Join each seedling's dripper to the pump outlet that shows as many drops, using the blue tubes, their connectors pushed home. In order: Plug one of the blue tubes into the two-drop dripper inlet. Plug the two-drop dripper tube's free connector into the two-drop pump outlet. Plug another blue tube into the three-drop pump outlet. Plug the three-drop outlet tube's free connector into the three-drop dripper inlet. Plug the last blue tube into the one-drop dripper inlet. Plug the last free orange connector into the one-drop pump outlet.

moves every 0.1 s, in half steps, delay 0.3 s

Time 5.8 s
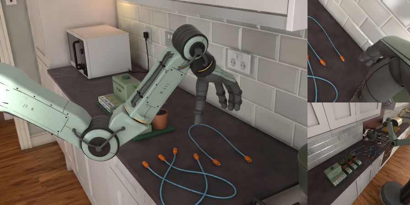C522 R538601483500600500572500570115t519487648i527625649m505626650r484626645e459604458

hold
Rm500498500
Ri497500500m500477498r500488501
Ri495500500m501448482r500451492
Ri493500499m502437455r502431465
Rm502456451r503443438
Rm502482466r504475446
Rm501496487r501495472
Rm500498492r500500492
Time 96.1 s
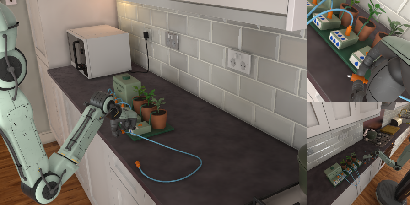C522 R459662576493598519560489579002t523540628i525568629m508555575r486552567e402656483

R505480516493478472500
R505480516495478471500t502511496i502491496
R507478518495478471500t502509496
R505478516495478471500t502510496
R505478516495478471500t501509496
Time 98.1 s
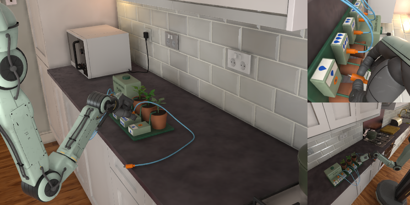C522 R473650593574558535464491593001t523541628i525568630m508555576r486552567e402656485

R518508509500494493500t501509496i501491496m500500499
R509502504
Rm500500501
hold
hold
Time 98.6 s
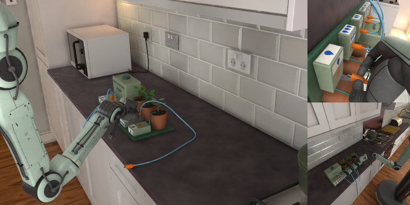C522 R480653597577547544452495588001t523541628i524568631m508555574r486553566e403656484

R497506500502500497500i502491495r500499501
R494514501504500491500
R493520500507500488500
R493522500507502488500
R496518499503506492500
R498514499500510497500
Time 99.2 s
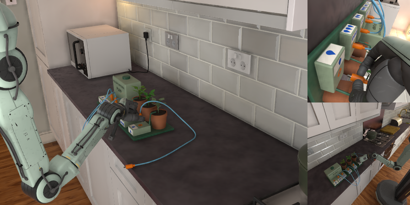C522 R479654597578544545452495588001t523541628i525568631m508555575r486552567e401656483

R500510503500516500500t502510495i502490494
R500510503500522500500t501509496i501491495
R499508502500522500500t502510495i501490494
R499508502500518500500t502512494i502488493
R499506502500512500500t503514493i503487492
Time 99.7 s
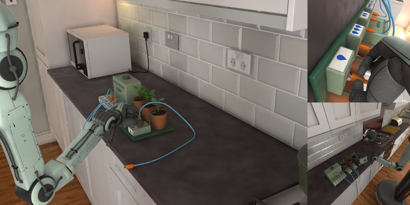C522 R479658597584538540459495591001t523541628i525568630m508555575r486552567e398657480

R500506500t503517492i503485491
Rt504518491i503483490
Rt504520489i502481488
hold
hold
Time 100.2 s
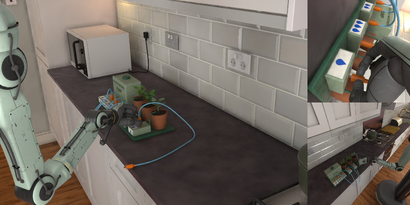C522 R479658597588537528472495596001t523541628i527568630m508555575r486552567e398657480

R502514501504500505500
R501522498508498509500
R501524496505488506500
R502524497499480504500
R502524497498476503500
